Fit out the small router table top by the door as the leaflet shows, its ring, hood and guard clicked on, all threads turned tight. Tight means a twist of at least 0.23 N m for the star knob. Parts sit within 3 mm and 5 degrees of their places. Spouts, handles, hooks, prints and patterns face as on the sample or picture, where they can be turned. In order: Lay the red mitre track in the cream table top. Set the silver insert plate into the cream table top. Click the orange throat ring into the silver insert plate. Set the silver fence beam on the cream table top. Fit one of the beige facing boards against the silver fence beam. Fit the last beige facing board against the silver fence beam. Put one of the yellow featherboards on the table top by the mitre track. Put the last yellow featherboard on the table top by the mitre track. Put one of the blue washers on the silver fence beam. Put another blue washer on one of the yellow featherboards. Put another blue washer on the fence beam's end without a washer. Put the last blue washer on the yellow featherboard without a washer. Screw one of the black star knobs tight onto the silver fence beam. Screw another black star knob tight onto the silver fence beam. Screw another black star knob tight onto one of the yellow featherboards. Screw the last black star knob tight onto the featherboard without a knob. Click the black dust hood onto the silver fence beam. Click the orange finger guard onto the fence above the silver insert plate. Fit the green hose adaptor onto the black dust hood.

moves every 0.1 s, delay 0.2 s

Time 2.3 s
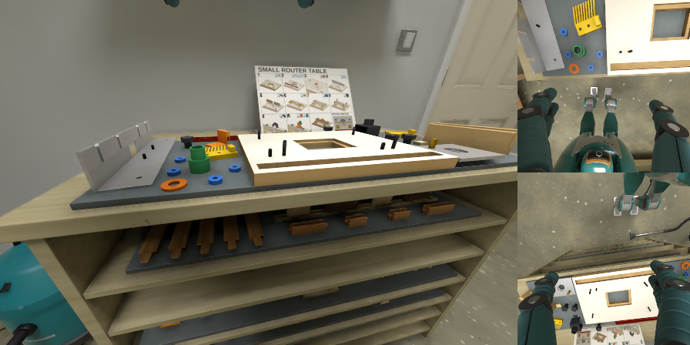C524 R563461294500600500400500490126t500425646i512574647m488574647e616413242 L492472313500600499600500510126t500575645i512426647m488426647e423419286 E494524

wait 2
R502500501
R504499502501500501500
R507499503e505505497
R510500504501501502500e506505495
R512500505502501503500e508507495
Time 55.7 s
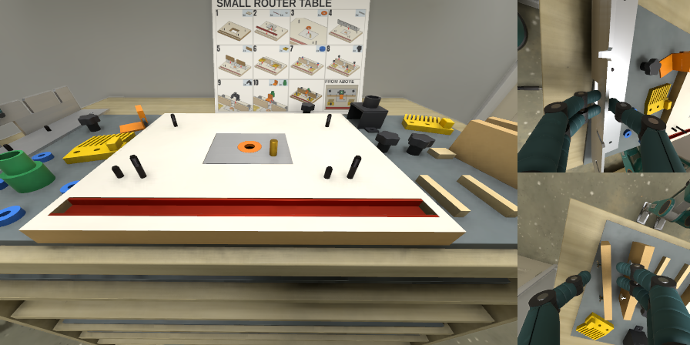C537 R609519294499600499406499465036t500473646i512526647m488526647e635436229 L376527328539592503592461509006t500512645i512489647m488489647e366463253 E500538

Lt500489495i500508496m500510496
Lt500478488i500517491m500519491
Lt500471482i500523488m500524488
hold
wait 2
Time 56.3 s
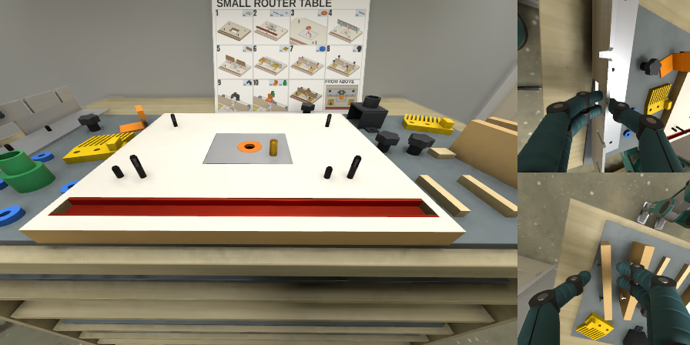C537 R609519294499600499406499465036t500473646i512526647m488526647e635436229 L376527328539592503592461509001t500510645i512492646m488492646e366463253 E500538

hold
hold
L500498500
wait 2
L500493500
L500486500
L503474500501499499500
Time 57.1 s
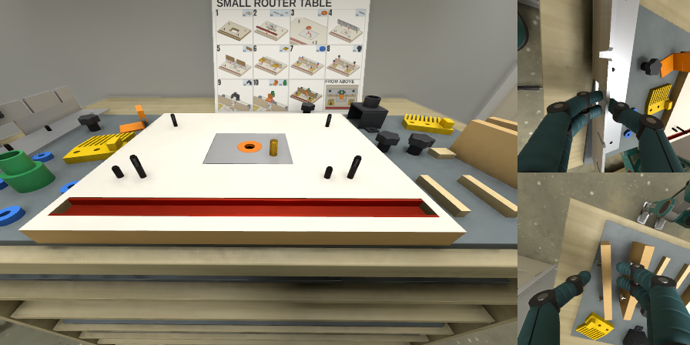C537 R609519294499600499406499465036t500473646i512526647m488526647e635436229 L376527328538592503592462509001t500510644i512492646m488492646e366463253 E500538

L508464499500497499500
L517460498500494499500
L527463498500491499500e497477489
L535469497500488499500
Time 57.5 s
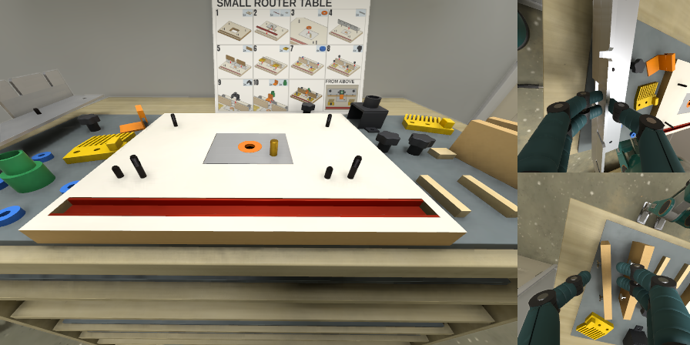C537 R609518294499600499406499465036t500473646i512526647m488526647e635436229 L378516328538592504591461512001t500510644i512492646m488492646e366459252 E500538

L540475497500486499500
L543480496500485499500
L544484497500484499500
L545488497500484499500
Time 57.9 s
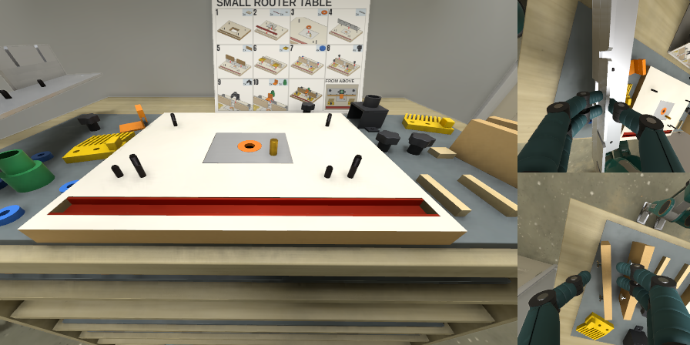C537 R609518294499600499406499465036t500473646i512526647m488526647e635436229 L394504327537592511588462529001t500510644i512492646m488492646e364450247 E500538

L546491497500484499500
L547493497500483499500
L547494497500483499500
L547496496501483498500
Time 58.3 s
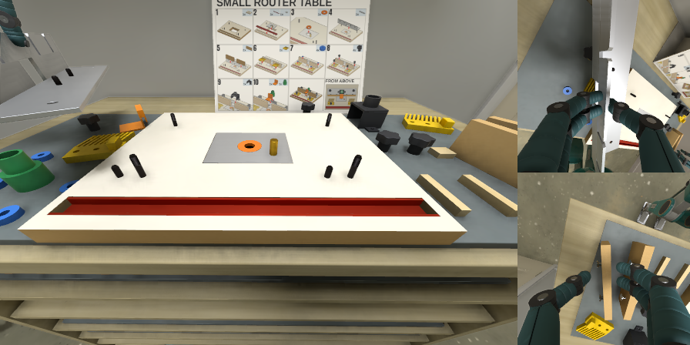C537 R609518294499600499406499465036t500473646i512526647m488526647e635436229 L414500326532593520578462549001t500510644i512492646m488492646e364447246 E500538

L547497496501483498500
L547498497500484499500
L547499497500484499500
L547501497500483499500e521507536
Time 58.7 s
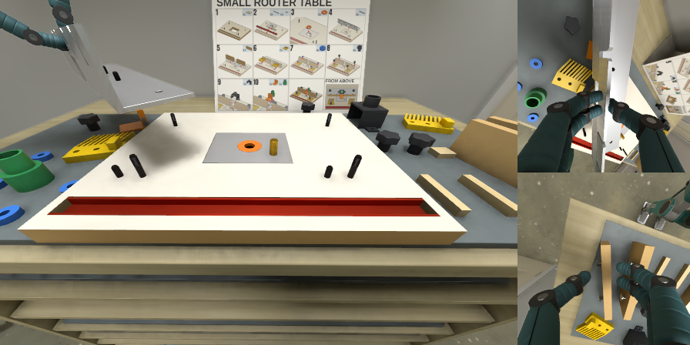C537 R609518294499600499406499465036t500473646i512526647m488526647e635436229 L434500325527592528564461567001t500510644i512492646m488492646e367449253 E500538

L547502497500483499500
L547502496500483499500
L546503496500483499500
L546504497501484499500
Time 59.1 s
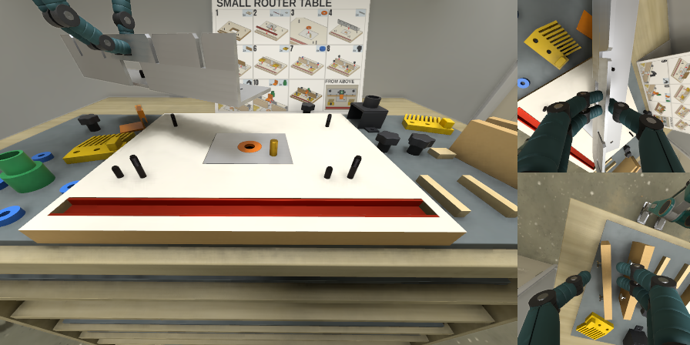C537 R609518294499600499406499465036t500473646i512526647m488526647e635436229 L455501324519592533545462580000t500510644i512492646m488492646e376454268 E500538

L547505497501484499500
L547506496500483499500
L546507496500484499500
L543509497501485499500e551504525
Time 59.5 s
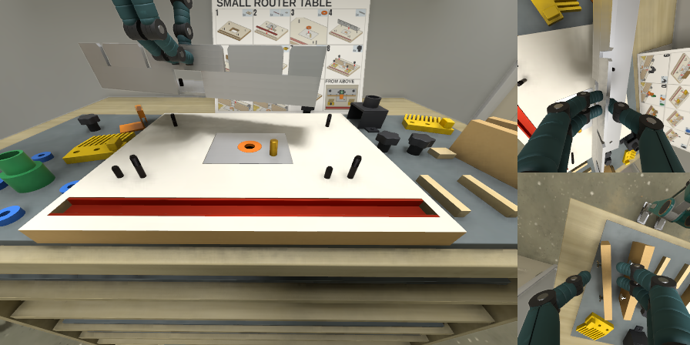C537 R609518294499600499406499465036t500473646i512526647m488526647e635436229 L475504322511592537524462589000t500510644i512492646m488492646e393459286 E500538

L538509497501486500500e547503519
L527507498500490500500e534504512
R500499500 L515505498500495499500e519503505
L506504499501498499500
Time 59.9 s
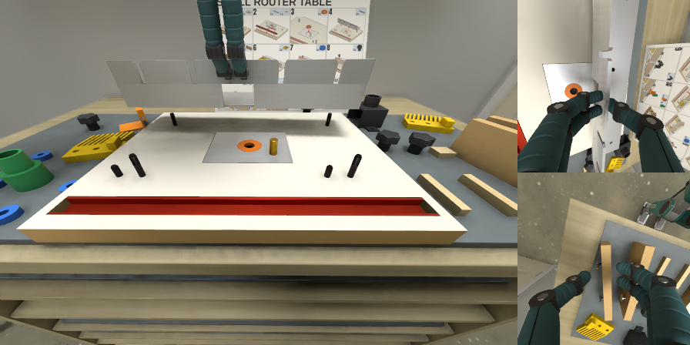C537 R609518294499600499406499465036t500473646i512526647m488526647e635436229 L492508321503592538505462592001t500510644i512492646m488492646e415461297 E500538

hold
hold
hold
hold
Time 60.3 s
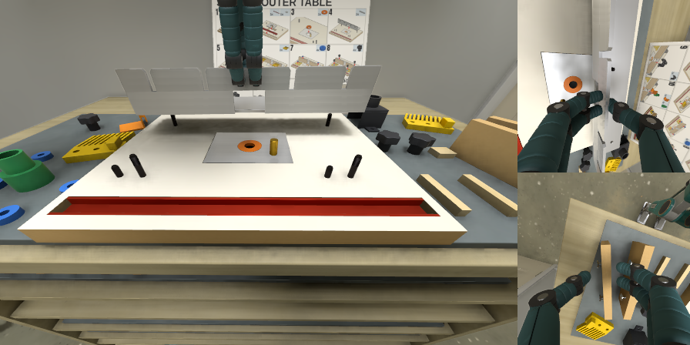C537 R609518294499600499406499465036t500473646i512526647m488526647e635436229 L495510321502592538501462592001t500510644i512492646m488492646e420463298 E500538

hold
L500498499501500501500
hold
hold
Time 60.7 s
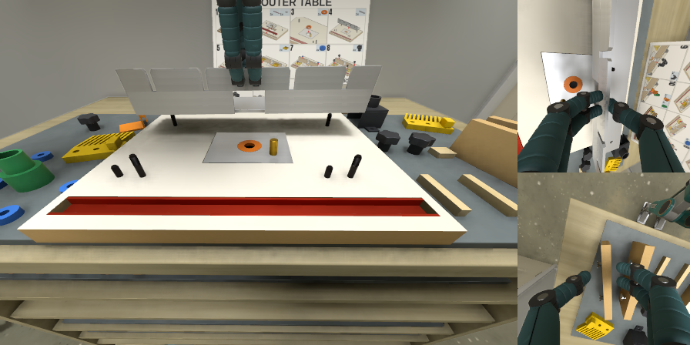C537 R609518294499600499406499465036t500473646i512526647m488526647e635436229 L495510321502592538501462592000t500510644i512492646m488492646e419463298 E500538

hold
hold
hold
hold
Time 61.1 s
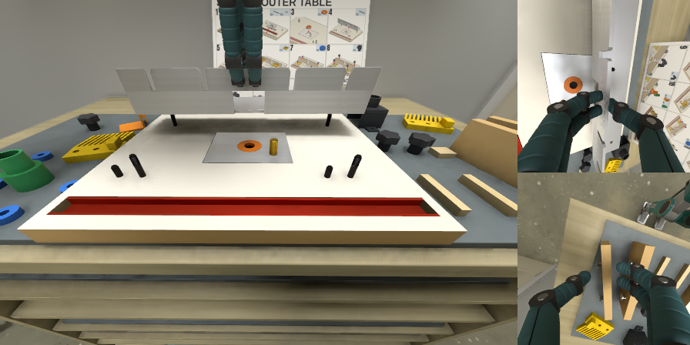C537 R609518294499600499406499465036t500473646i512526647m488526647e635436229 L495510321501592539502461592000t500510644i512492646m488492646e420463299 E500538

L500501499
L500504499
L500506499500499500500
L500506499
L500505499
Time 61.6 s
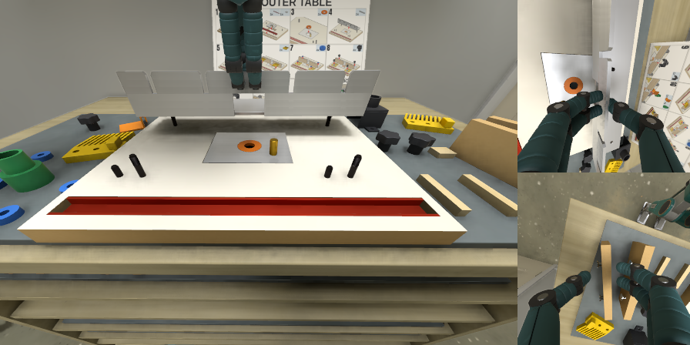C537 R609518294499600499406499465036t500473646i512526647m488526647e635436229 L495512321501592538502461592001t500510644i512492646m488492646e420463299 E500538

L500503499
L500501500
L500500501
L500499499
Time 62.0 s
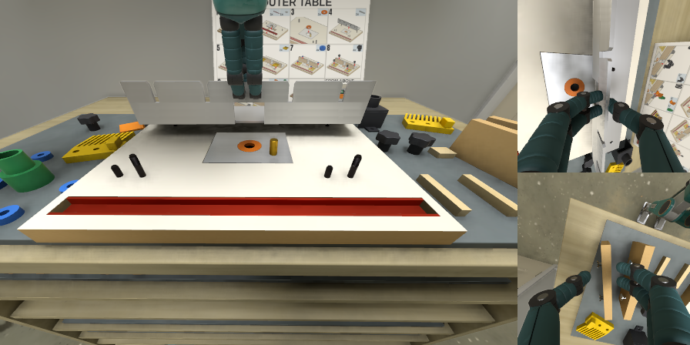C537 R609518294499600499406499465036t500473646i512526647m488526647e635436229 L495515321501592538501462592000t500510644i512492646m488492646e420465298 E500538

L500499497
L500499498501500501500
L500499500
L500503501500500500500
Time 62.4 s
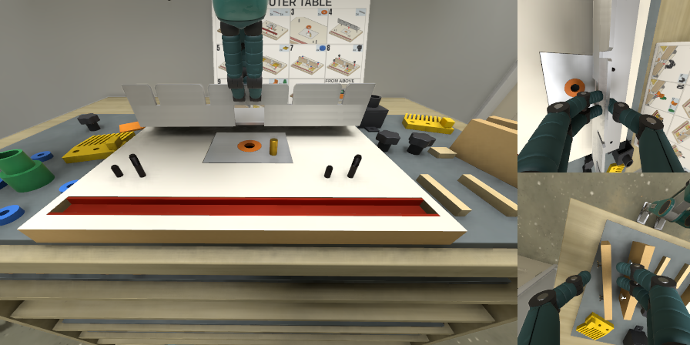C537 R609518294499600499406499465036t500473646i512526647m488526647e635436229 L495516321501592538501462592000t500510644i512492646m488492646e420466298 E500538

L500507501
L500508500500500500500
L501507500500500500500
L501504500
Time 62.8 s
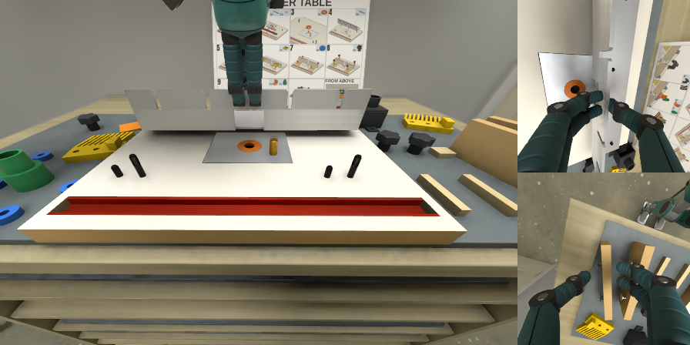C537 R609518294499600499406499465036t500473646i512526647m488526647e635436229 L495518321500593538501462593000t500510644i512492646m488492646e420467298 E500538

L501502500500500500500
hold
L500502501
hold
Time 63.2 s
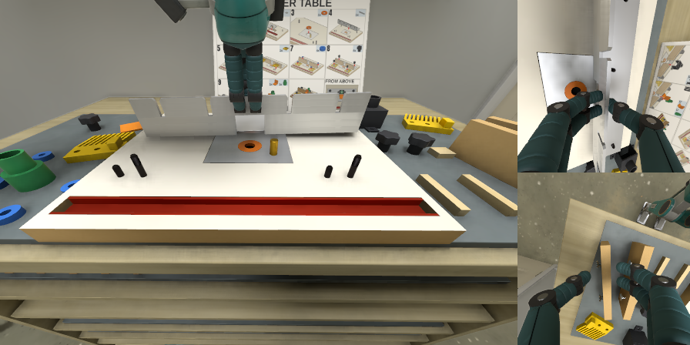C539 R607521297499600499407499462036t500473646i512526647m488526647e635439232 L493523321500593537499463593000t500509644i512492646m488492646e419471297 E500538

hold
L501504502499500500500t500485492i500511495m500511495
Lt500499500i500501500m500501500
Lt500502500i500499500m500499500
Lt500502500i500497500m500497500
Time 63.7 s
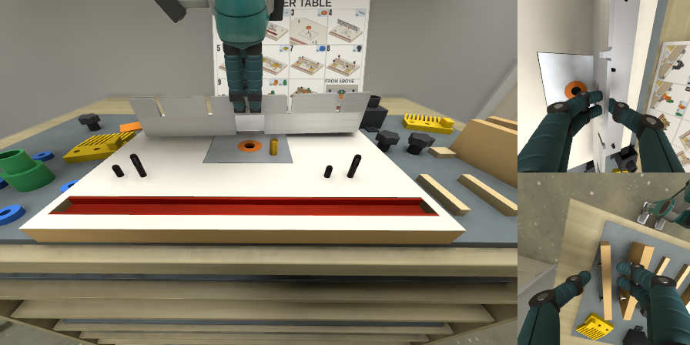C539 R607521297499600499407499462036t500473646i512526647m488526647e635439233 L493523321500593536499464593001t500510644i512492646m488492646e419471297 E500538

Lt500503499i500496500m500496500
Lt500505500i500493501m500493501
L499501499t500506501i500493501m500492501
Lt500504501i500495501m500495501
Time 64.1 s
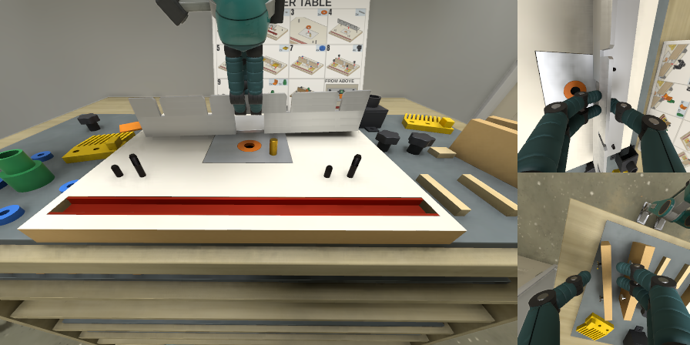C537 R609518294499600499406499465036t500473646i512526647m488526647e635436229 L495521322501593536501464593007t500513644i512489646m488489646e420469298 E500538

Li500498500
L500500500
L500500500502500500500
L500499500505500498500
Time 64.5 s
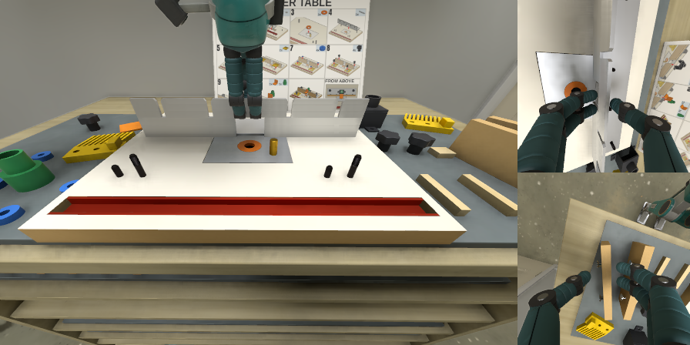C537 R609518294499600499406499465036t500473646i512526647m488526647e635436229 L495521321501593536501464593018t500518645i512483647m488483647e420469298 E500538

L500499500506500498500t500495500i500505500m500505500
hold
Lm500505500
L500500501t500495500i500505500m500505500
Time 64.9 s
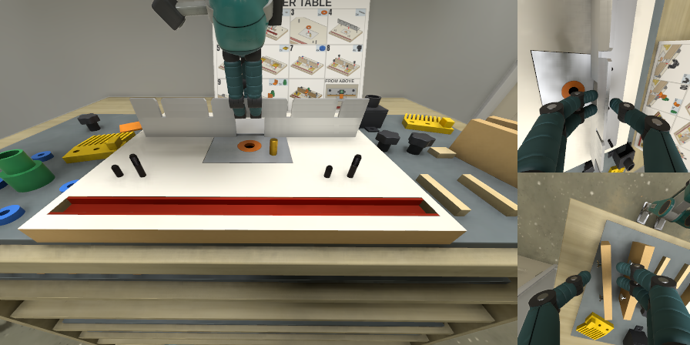C537 R609518294499600499406499465036t500473646i512526647m488526647e635436229 L495520322502591542501458591014t500516645i512485646m488485647e419469298 E500538

Lt500496500i500505500m500505500
L500500500500500499500t500496500i500502500m500506500
Lt500496498i500504498m500505498
Lt500484492i500513494m500513494
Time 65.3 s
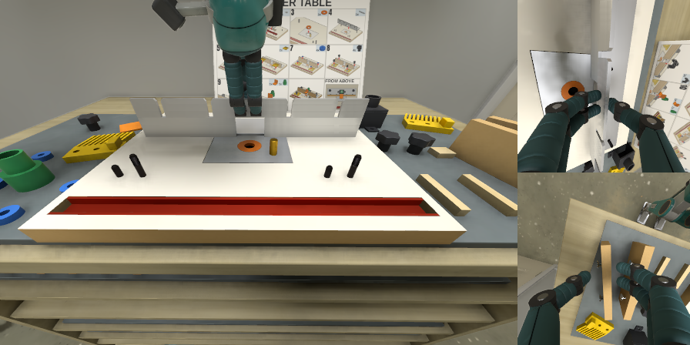C537 R609518294499600499406499465036t500473646i512526647m488526647e635436229 L495520322502591542501458591005t500511646i512489647m488489647e419469298 E500538

L500500501t500474484i500521489m500521488
Lt500471482i500523488m500523487
Lm500523488
hold
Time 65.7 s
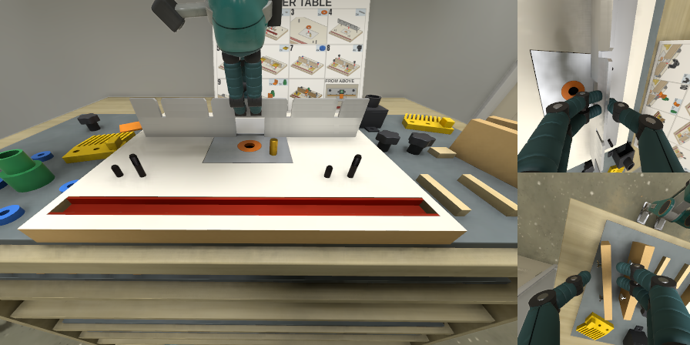C537 R609518294499600499406499465036t500473646i512526647m488526647e635436229 L495521322503591542500458591001t500509645i512491646m488491646e419469298 E500538

hold
L500495500
L500490500
L501482501500500501500
L501478501498500502500
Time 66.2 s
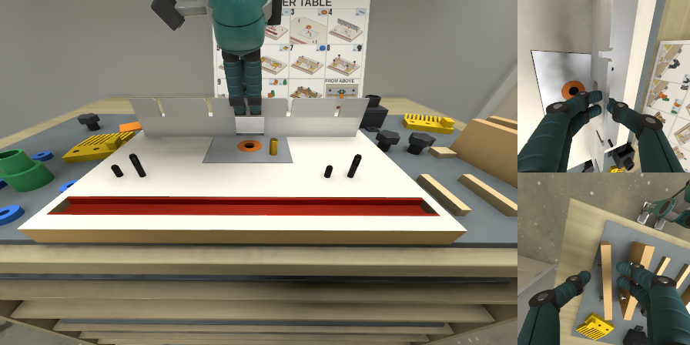C537 R609518294499600499406499465036t500473646i512526647m488526647e635436229 L495520322503591541500459591001t500509645i512491646m488491646e419469298 E500538

L501478501498500502500
L501484500499500501500
L500491500
hold
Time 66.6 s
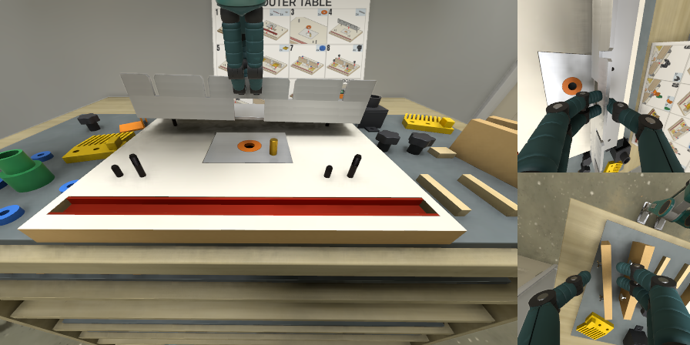C537 R609518294499600499406499465036t500473646i512526647m488526647e635436229 L495512322501592538501462592001t500509645i512491646m488491646e420465299 E500538

hold
hold
hold
hold
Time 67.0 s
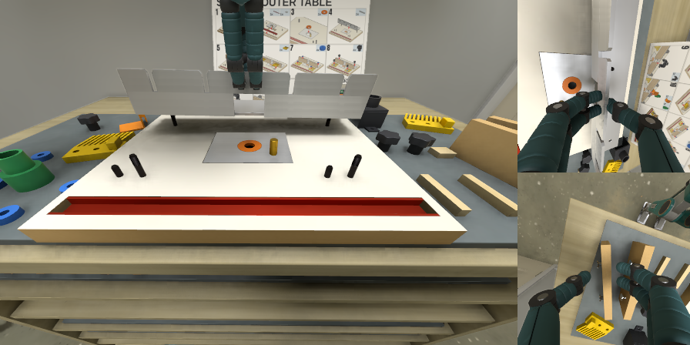C537 R609518294499600499406499465036t500473646i512526647m488526647e635436229 L495511322501593538501462593001t500509645i512491646m488491646e420464299 E500538

hold
hold
hold
L500498499
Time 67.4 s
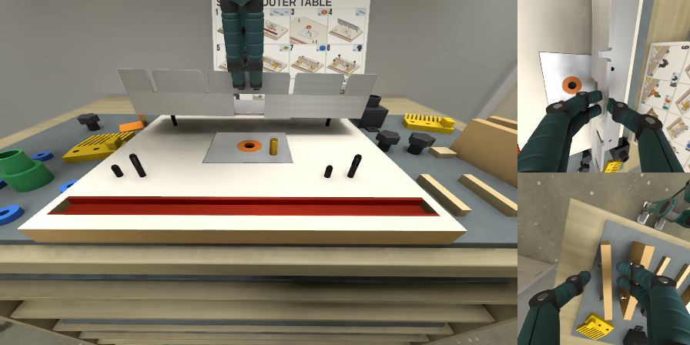C537 R609518294499600499406499465036t500473646i512526647m488526647e635436229 L495511322501593538501462593001t500509645i512491646m488491646e420464299 E500538

hold
hold
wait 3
R500506499501500499500 L500500498
R499514499502500499500 L500501498501500499500
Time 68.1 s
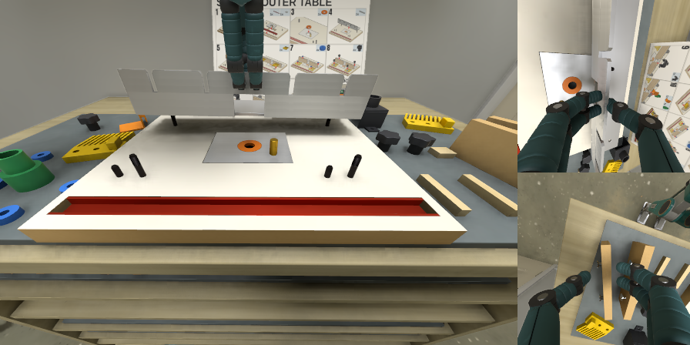C537 R609518294499600499406499465036t500473646i512526647m488526647e635436229 L495511322501593538501462593001t500509645i512491646m488491646e420464299 E500538

R499520499 L500500498
R500522500
R500519500
R500513499
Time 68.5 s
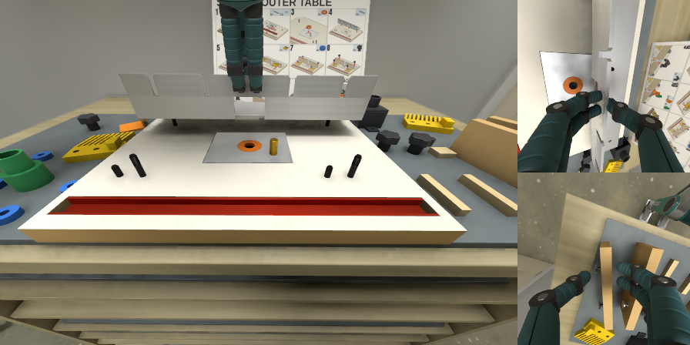C537 R608525294500600500406500465036t500473646i512526647m488526647e635437230 L495512322502592538501462592001t500509645i512491646m488491646e420464299 E500538

R500507499
hold
R500500500
Rt500505500i500496500m500496500
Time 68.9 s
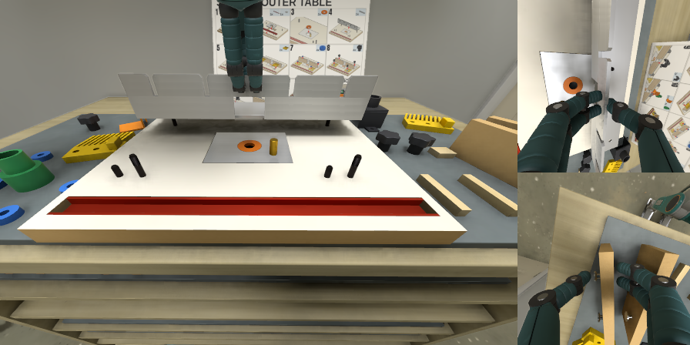C537 R608530294500600501406500465036t500473646i512526647m488526647e636440231 L495512322502592538501462592001t500509645i512491646m488491646e420464298 E500538

Ri500495500m500495500
Rt500506500i500495500m500495500 L500498499
Rt500506500i500495500m500495500
Rt500505500i500495500m500495500
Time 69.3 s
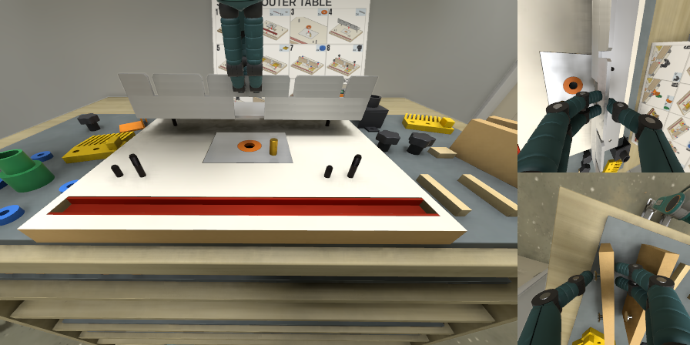C537 R608530294500600501406500465029t500477646i512522647m488523647e636440231 L495512322502592538501462592001t500509645i512491646m488491646e420464298 E500538

Rt500506500i500495500m500495500
Rt500506498i500496499m500496499
Rt500518492i500487495m500487495
Rt500528485i500478490m500479490
Rt500531483i500475489m500476489
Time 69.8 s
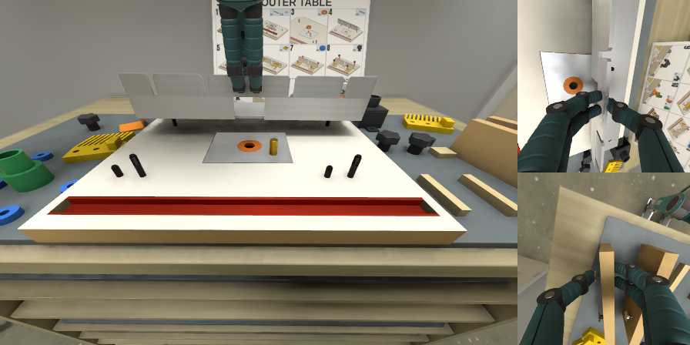C537 R608529294500600501406500465022t500480646i512520647m488519647e636440231 L495512322502592538501462592001t500509645i512491646m488491646e420464298 E500538

Ri500475489m500475489 Li500522489m500524487
hold
hold
hold
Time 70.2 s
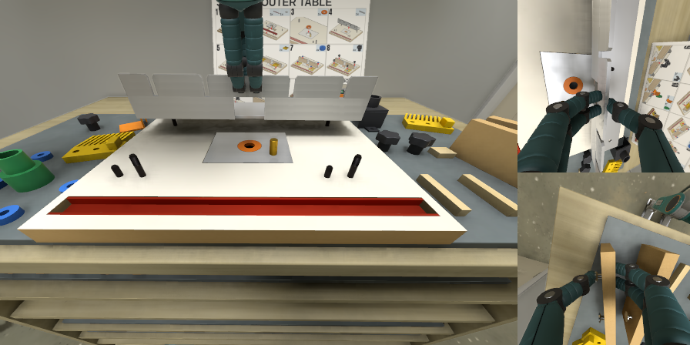C537 R608530294500600501406500465019t500483645i512519647m488519646e636440231 L495512322502592538501462592001t500509645i512491646m488491646e420464298 E500538

L499500500500500499500
L499502499
L499503499
L500503499
L501502500
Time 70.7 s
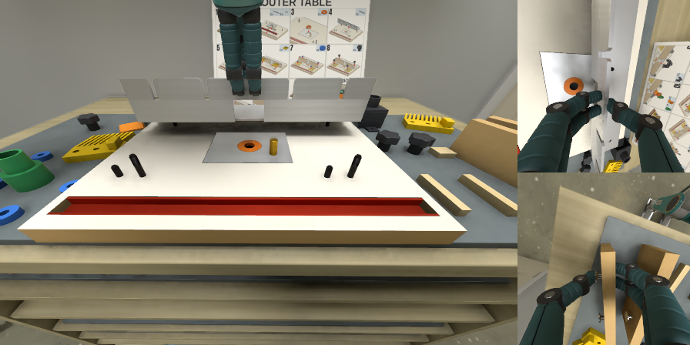C537 R608530294500600501406500465019t500483645i512519647m488519646e636440231 L495514322502593538501462593001t500509645i512491646m488491646e419465298 E500538

hold
L500499499
L499499498
hold
